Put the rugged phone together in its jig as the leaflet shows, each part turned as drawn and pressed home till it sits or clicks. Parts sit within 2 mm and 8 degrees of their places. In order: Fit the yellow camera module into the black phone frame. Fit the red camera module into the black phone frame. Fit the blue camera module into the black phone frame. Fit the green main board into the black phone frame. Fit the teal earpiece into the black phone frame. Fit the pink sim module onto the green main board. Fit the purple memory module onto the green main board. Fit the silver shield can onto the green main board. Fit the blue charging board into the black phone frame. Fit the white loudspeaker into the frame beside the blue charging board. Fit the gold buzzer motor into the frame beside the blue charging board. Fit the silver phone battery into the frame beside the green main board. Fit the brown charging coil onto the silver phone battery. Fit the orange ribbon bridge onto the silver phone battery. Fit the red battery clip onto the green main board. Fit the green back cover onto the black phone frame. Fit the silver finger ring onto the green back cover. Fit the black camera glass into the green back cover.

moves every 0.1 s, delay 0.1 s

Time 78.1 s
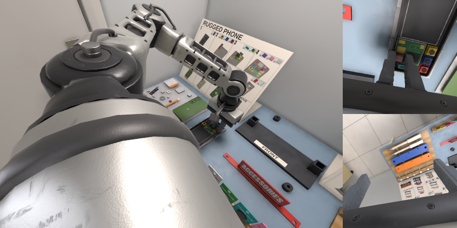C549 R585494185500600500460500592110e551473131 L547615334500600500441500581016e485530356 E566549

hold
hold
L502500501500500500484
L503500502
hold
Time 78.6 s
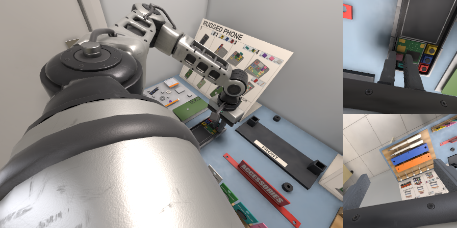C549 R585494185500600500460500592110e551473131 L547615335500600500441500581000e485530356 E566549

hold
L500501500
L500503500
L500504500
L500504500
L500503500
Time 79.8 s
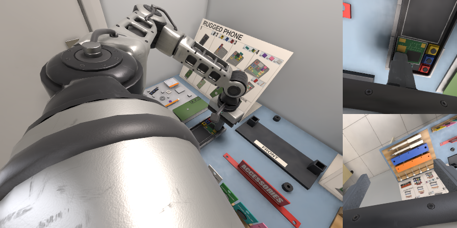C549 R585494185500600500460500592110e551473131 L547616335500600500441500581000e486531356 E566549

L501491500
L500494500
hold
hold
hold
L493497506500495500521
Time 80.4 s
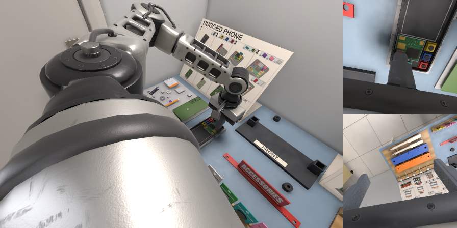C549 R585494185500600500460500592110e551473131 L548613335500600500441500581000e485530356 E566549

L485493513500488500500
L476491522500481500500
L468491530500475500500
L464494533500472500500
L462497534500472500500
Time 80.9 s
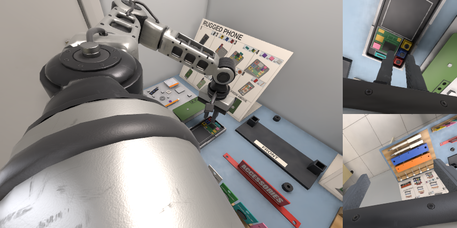C549 R585494185500600500460500592110e551473131 L537610344500600500421500562021e471528355 E566549

L463499534500473501500
L463501534500473501500
L463503533501472500500
L463505533501472500500
L464509533500473500500
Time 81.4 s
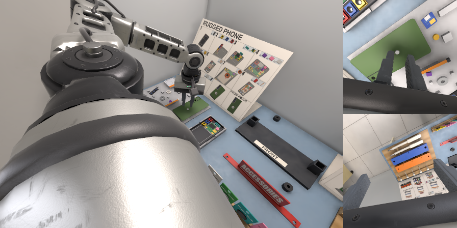C549 R585494185500600500460500592110e551473131 L517609363500600500401500513021e452525350 E566549

L465512531500474500500e487499493
L473511525500479500500e492501496
Re500500501 L482509516500486500500e496502498
L491505508501493501500
hold
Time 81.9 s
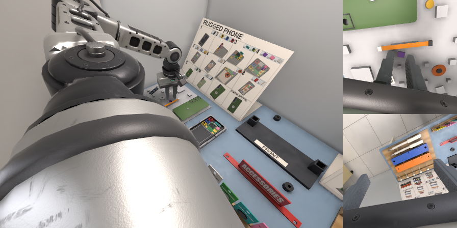C549 R585494185500600500460500592110e551473131 L501614377500600499404500470021e446524347 E566549

L500501500500500500500
hold
hold
L501505500
L501511499
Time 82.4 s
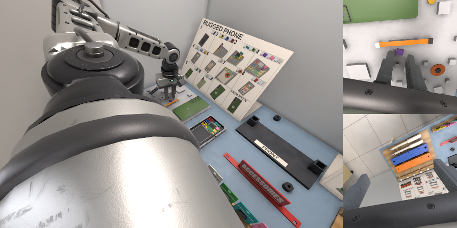C549 R585494185500600500460500592110e551473131 L500615378500600500405500468021e446524347 E566549

L500510500
L500506500
L500504499
hold
L500501500
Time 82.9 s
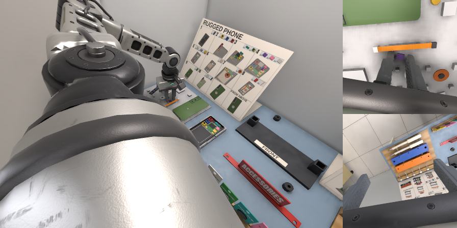C549 R585494185500600500460500592110e551473131 L500619378500600500405500468021e448525348 E566549

hold
hold
hold
L500500500500500500489
hold
hold
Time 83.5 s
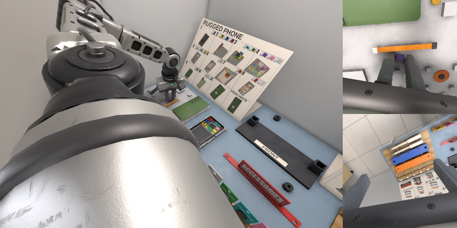C549 R585494185500600500460500592110e551473131 L500619378500600500405500468011e448525348 E566549

hold
hold
L500500500500500500497
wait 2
L500493500
L501487499500501500500
L506487494500506500500
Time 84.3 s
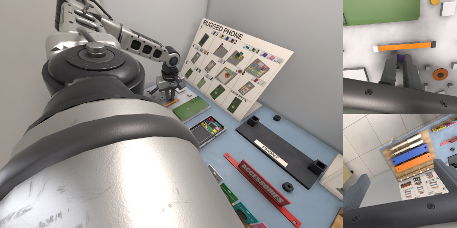C549 R585494185500600500460500592110e551473131 L500617378500600500405500469012e447525348 E566549

L513489488500511500500
L523489478500518500500
L531489469500525500500
L534492465500528500500
L535494465500528500500
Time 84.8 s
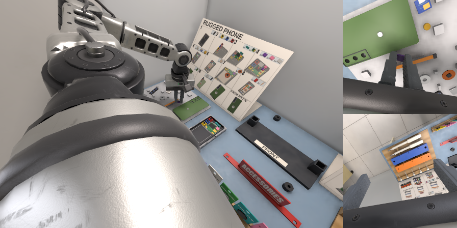C549 R585494185500600500460500592110e551473131 L512611366500600500400500501012e448525348 E566549

L534497465500527500500
L534499465499527500500
L535501465499528500500e535503512
L535503465500528500500e540502510
L535505465500527500500
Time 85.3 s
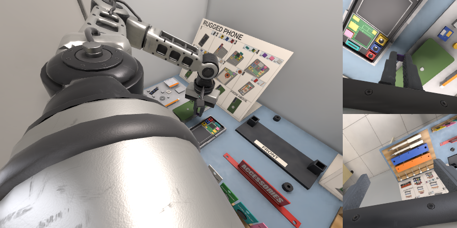C549 R585494185500600500460500592110e551473131 L531611347500600500415500552012e463528354 E566549

L532507466500526500500
L525508474500521500500
L517507483499514500500
L509504492499507499500
L503501497
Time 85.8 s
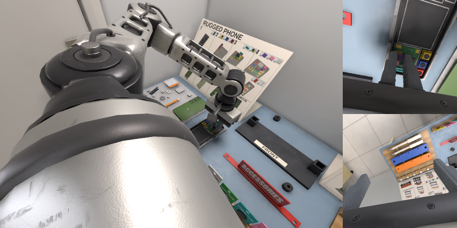C549 R585494185500600500460500592110e551473131 L545614333499600500441500581012e483530356 E566549

L500500499500500500500
hold
hold
L500501500
L499502500
L499502500
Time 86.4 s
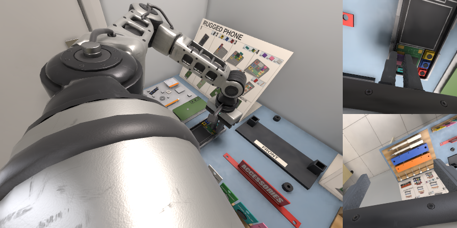C549 R585494185500600500460500592110e551473131 L545614332500600500441500581012e483530356 E566549

L500502500
hold
L500501500
hold
hold
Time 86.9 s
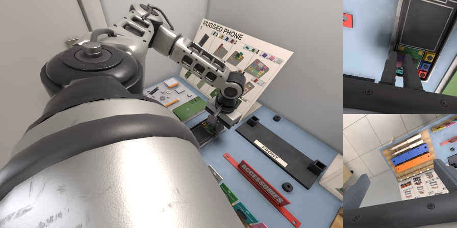C549 R585494185500600500460500592110e551473131 L545615332500600500441500581012e484531356 E566549

hold
L500500501500500500504
hold
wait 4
L500499500
L500498500
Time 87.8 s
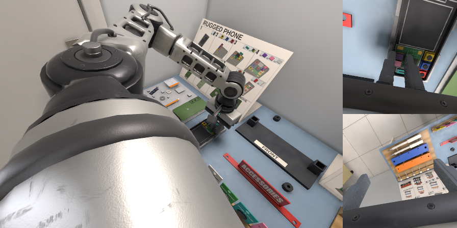C549 R585494185500600500460500592110e551473131 L545615333500600500441500581016e483531356 E566549

L500497499
hold
L500500500
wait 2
L500500500500500500484
hold
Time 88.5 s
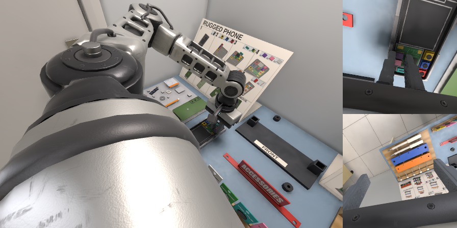C549 R585494185500600500460500592110e551473131 L545615333500600500441500581016e483530356 E566549

hold
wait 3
L500501499
L500503499
L499504500
L500503501
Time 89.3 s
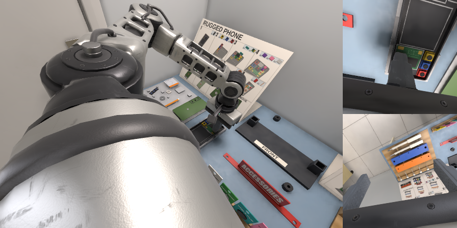C549 R585494185500600500460500592110e551473131 L545615332500600500441500581000e483531356 E566549

L500502500
L500503500
L500503500
hold
L500501500
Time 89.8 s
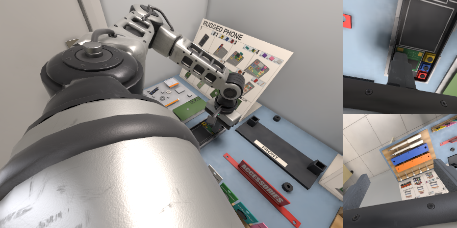C549 R585494185500600500460500592110e551473131 L545616332500600500441500581000e484531356 E566549

L500498500
L500495500
L500491500
L500492500
hold
hold
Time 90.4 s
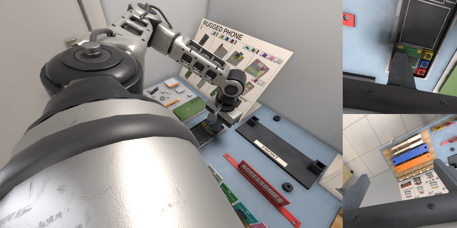C549 R585494185500600500460500592110e551473131 L545613332500600500441500581000e483530356 E566549

hold
L493498505500494500527
L484495512500488500500
L473493519500481500500
L465492524500475500500
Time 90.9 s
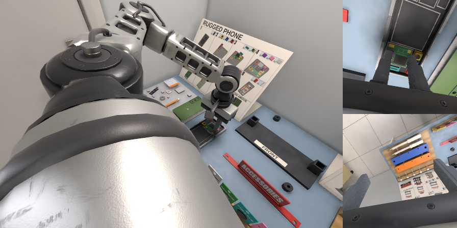C549 R585494185500600500460500592110e551473131 L540612336500600500431500573027e478529356 E566549

L461494527500473500500
L461496528500473500500
L461497528500473500500
L461498528500473500500
L461499528500472501500
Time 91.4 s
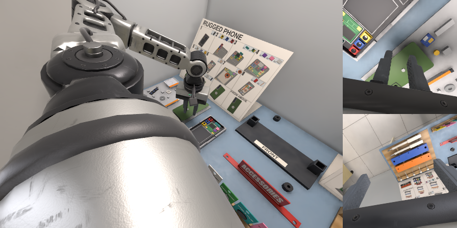C549 R585494185500600500460500592110e551473131 L518609351500600500404500529027e454526351 E566549

Re501500500 L461500528500472501500e469498483
L461501528500473500500
L461502527501473500500
L460503527501473501500
L461504528500473500500
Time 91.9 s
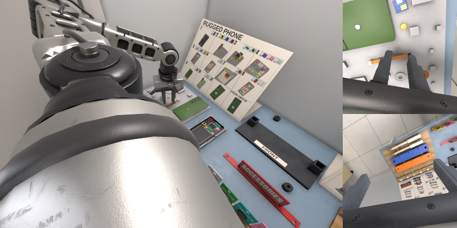C549 R585494185500600500460500592110e551473131 L496609366500600500403500476027e438524342 E566549

L461505528500473500500
L461507527500473500500e490501492
L461509527500472500500e492504494
L464510526501473500500
L472510520501479500500
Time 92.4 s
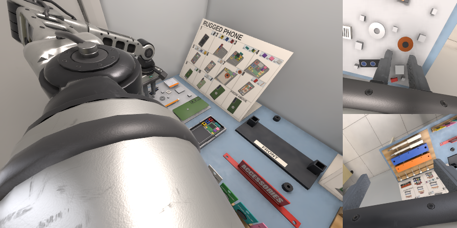C549 R585494185500600500460500592110e551473131 L475613382500600500429500430027e431524336 E566549

L481508514500486500500
L490504507500493501500
L497501502
hold
hold
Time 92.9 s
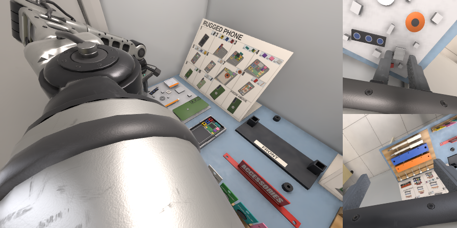C549 R585494185500600500460500592110e551473131 L468616387499600500443500418027e431524336 E566549

hold
L500504501
L500508501
L500508500
L501506500500500499500
L500504500
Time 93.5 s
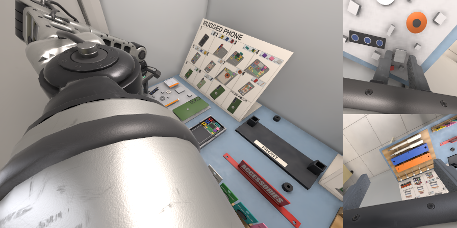C549 R585494185500600500460500592110e551473131 L468618387499600500442500418027e433524338 E566549

L500502500
L500501500
hold
hold
L500500500500500500489
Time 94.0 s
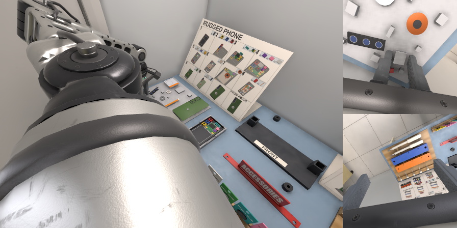C549 R585494185500600500460500592110e551473131 L468620387500600500442500418027e433525338 E566549

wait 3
L500500500500500500497
hold
hold
L500493500
L501487499
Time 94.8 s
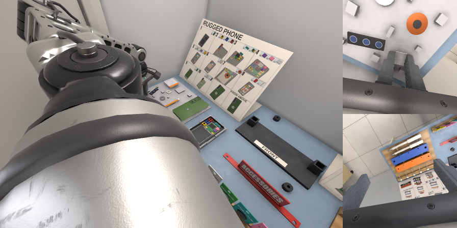C549 R585494185500600500460500592110e551473131 L468619387500600500442500418018e433525338 E566549

L507487494500501500500
L517490489500503500500
L529491482500504500500e501500501
L539491476500505500500e503501503
L543492473500505500500e507502507
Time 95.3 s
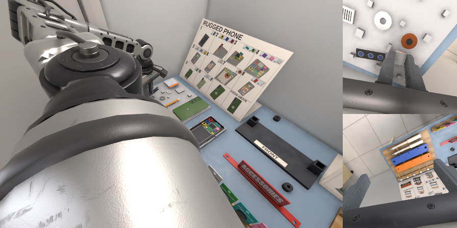C549 R585494185500600500460500592110e551473131 L477613381500600500439500421018e431523336 E566549

L543493472500505500500
L543495472499505500500
L543497472499506500500
L544498472500506500500
L544499472500505500500
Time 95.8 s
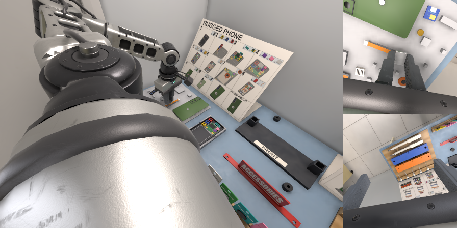C549 R585494185500600500460500592110e551473131 L501610365500600500431500428018e439524342 E566549

L543500472500505500500
L543501473500505499500
L543503472499505499500
L543504472499506500500
L543506472500506500500
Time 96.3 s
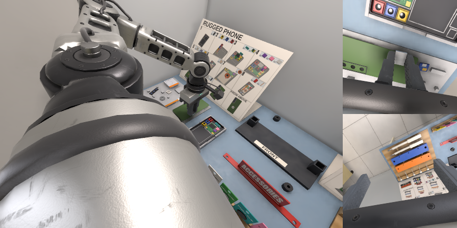C549 R585494185500600500460500592110e551473131 L526611350500600500424500435018e457526352 E566549

L541507474500505500500e547504509
L532507479500504499500
L522505486500503499500
L511503493
hold
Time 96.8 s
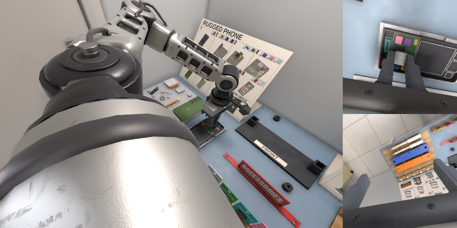C549 R585494185500600500460500592110e551473131 L543614338500600500419500441018e479529356 E566549

hold
hold
L500503500
L500506500
L500505500
hold
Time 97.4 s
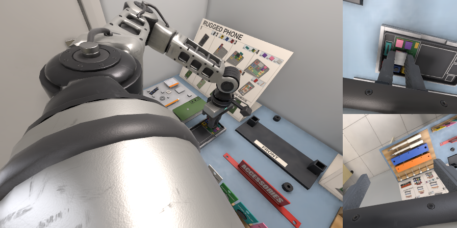C549 R585494185500600500460500592110e551473131 L543615338500600500419500441018e480529356 E566549

L500501500
hold
L501501500
hold
L500500500
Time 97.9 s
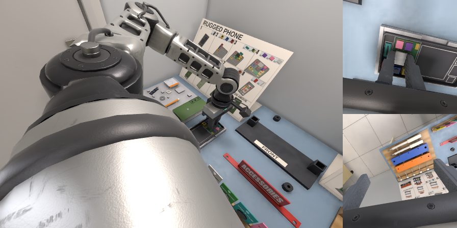C549 R585494185500600500460500592110e551473131 L543616338500600500419500441018e481530356 E566549

hold
L500500500500499500515
L500500500500499500504
hold
hold
hold
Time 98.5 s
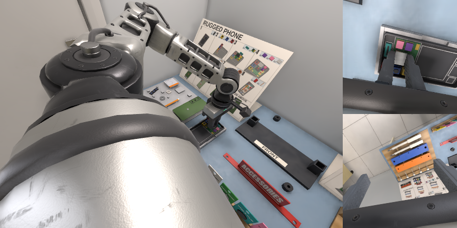C549 R585494185500600500460500592110e551473131 L543616338500600500420500441023e481530356 E566549

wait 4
L500497500
L500495500
hold
hold
hold
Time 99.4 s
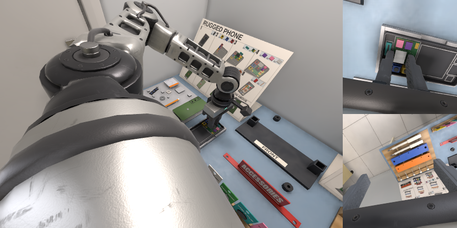C549 R585494185500600500460500592110e551473131 L543615338500600500420500441022e480529356 E566549

L500500501500500500486
hold
hold
hold
L499501500
L499502500
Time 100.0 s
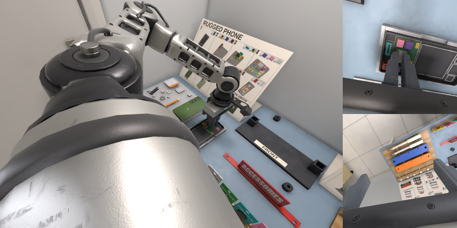C549 R585494185500600500460500592110e551473131 L543615338500600500420500441007e480529356 E566549

L500502500
L501503500
L500503500
L500502500
L500502500
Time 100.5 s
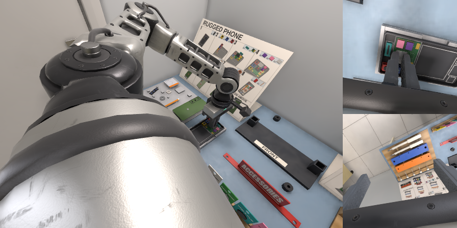C549 R585494185500600500460500592110e551473131 L543616339500600500420500441007e481530356 E566549

hold
L500501500
L500498500
L500495500
L500491499
L500492500
hold
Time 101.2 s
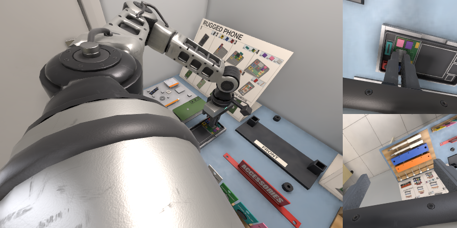C549 R585494185500600500460500592110e551473131 L543614338500600500419500441007e480529356 E566549

hold
hold
L495498500500506500521
L490495502500512500500
L484494504500519500500
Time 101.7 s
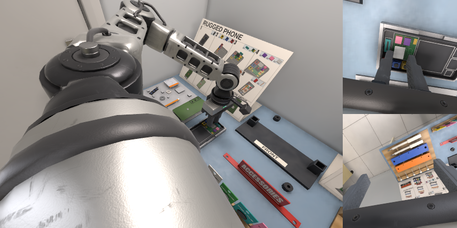C549 R585494185500600500460500592110e551473131 L542612339500600500416500446028e478529356 E566549

L478494505500524501500
L475495505500527501500
L475496506500527500500
L475498506500527500500
L475500506500527500500
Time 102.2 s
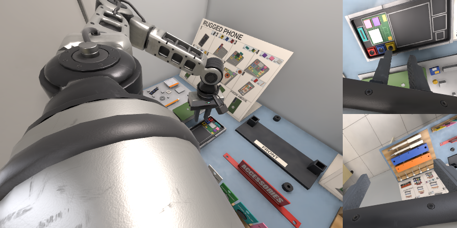C549 R585494185500600500460500592110e551473131 L529610342500600500401500490028e465527354 E566549

L475502506500527500500
L475503506500528501500
L475504505500528501500
L476505505500527500500
L476508505500527500500
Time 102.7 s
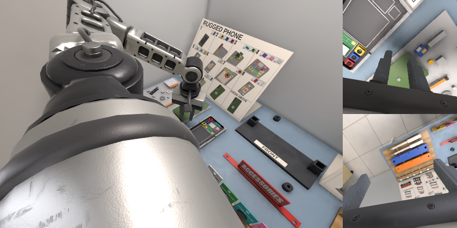C549 R585494185500600500460500592110e551473131 L515611345500600500409500542028e452526350 E566549

L478510505500526500500e484498491
L483509504500521500500e489500493
L489507503500515500500e494500497
L494504502e498500499
L498501501500502501500e500500500
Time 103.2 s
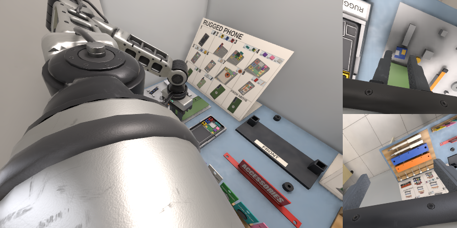C549 R585494185500600500460500592110e551473131 L506615347500600500432500573028e444524346 E566549

L500500500e501500500
Le501500500
hold
hold
L501505500
L501510499500500499500
